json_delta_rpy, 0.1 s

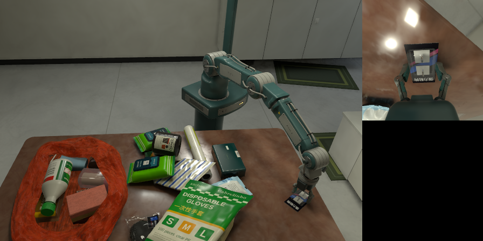R 707 -156 14, 1 0 -100, 100 3 1, 50. Base. Camera 1022 -989 943, -63 49 -60, 60 80 1

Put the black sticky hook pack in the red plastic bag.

{"arm": {"position": {"x": 0.0, "y": 0.0, "z": 9.0}, "grip": 0.68}}
